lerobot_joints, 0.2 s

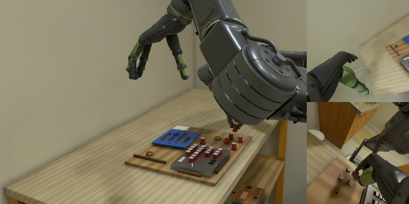R joints 86 45 -91 105 115 -105 -112, 351 -210 88, 7 -8 -99, -100 5 -7, 1, tips 15 34 124, 16 58 125, 7 44 66, -10 41 58, -21 40 52. L joints 116 57 -73 109 -93 100 -130, 443 252 370, 0 0 -100, -100 0 0, 96, tips 15 12 123, 21 -106 124, 4 -106 125, -13 -107 122, -28 -104 102. Torso joints 420. Base. Camera 147 936 515, 40 -87 -27, -91 -41 -5
{"right_j1.pos": 86.4, "right_j2.pos": 44.8, "right_j3.pos": -90.6, "right_j4.pos": 105.1, "right_j5.pos": 114.9, "right_j6.pos": -105.4, "right_j7.pos": -112.1, "right_grip.pos": 1, "right_thumb_x.pos": 15.1, "right_thumb_y.pos": 34.4, "right_thumb_z.pos": 124.2, "right_index_x.pos": 16.1, "right_index_y.pos": 57.6, "right_index_z.pos": 125.5, "right_middle_x.pos": 6.7, "right_middle_y.pos": 43.8, "right_middle_z.pos": 65.7, "right_ring_x.pos": -10.0, "right_ring_y.pos": 41.1, "right_ring_z.pos": 57.9, "right_little_x.pos": -21.4, "right_little_y.pos": 40.0, "right_little_z.pos": 52.5, "left_j1.pos": 116.5, "left_j2.pos": 57.4, "left_j3.pos": -72.9, "left_j4.pos": 108.6, "left_j5.pos": -92.8, "left_j6.pos": 99.6, "left_j7.pos": -130.0, "left_grip.pos": 100, "left_thumb_x.pos": 15.0, "left_thumb_y.pos": 12.0, "left_thumb_z.pos": 123.1, "left_index_x.pos": 21.1, "left_index_y.pos": -105.6, "left_index_z.pos": 124.2, "left_middle_x.pos": 4.0, "left_middle_y.pos": -106.2, "left_middle_z.pos": 125.3, "left_ring_x.pos": -12.6, "left_ring_y.pos": -106.9, "left_ring_z.pos": 121.5, "left_little_x.pos": -28.2, "left_little_y.pos": -104.4, "left_little_z.pos": 102.2, "t1.pos": 419.9, "forward.pos": 0.0, "left.pos": 0.0, "turn_left.pos": 0.0}

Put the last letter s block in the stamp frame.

{"right_j1.pos": 87.1, "right_j2.pos": 32.7, "right_j3.pos": -90.9, "right_j4.pos": 102.1, "right_j5.pos": 113.5, "right_j6.pos": -102.4, "right_j7.pos": -101.2, "right_grip.pos": 0, "right_thumb_x.pos": 16.0, "right_thumb_y.pos": 44.1, "right_thumb_z.pos": 121.7, "right_index_x.pos": 17.6, "right_index_y.pos": 47.7, "right_index_z.pos": 122.2, "right_middle_x.pos": 6.6, "right_middle_y.pos": 43.7, "right_middle_z.pos": 64.6, "right_ring_x.pos": -10.0, "right_ring_y.pos": 41.4, "right_ring_z.pos": 57.2, "right_little_x.pos": -21.2, "right_little_y.pos": 40.4, "right_little_z.pos": 51.2, "left_j1.pos": 116.5, "left_j2.pos": 57.6, "left_j3.pos": -72.9, "left_j4.pos": 108.8, "left_j5.pos": -92.8, "left_j6.pos": 99.6, "left_j7.pos": -129.9, "left_grip.pos": 100, "left_thumb_x.pos": 15.0, "left_thumb_y.pos": 12.0, "left_thumb_z.pos": 123.1, "left_index_x.pos": 21.1, "left_index_y.pos": -105.6, "left_index_z.pos": 124.2, "left_middle_x.pos": 4.0, "left_middle_y.pos": -106.2, "left_middle_z.pos": 125.3, "left_ring_x.pos": -12.6, "left_ring_y.pos": -106.9, "left_ring_z.pos": 121.5, "left_little_x.pos": -28.2, "left_little_y.pos": -104.4, "left_little_z.pos": 102.2, "t1.pos": 420.2, "forward.pos": 0.0, "left.pos": 0.0, "turn_left.pos": 0.0}
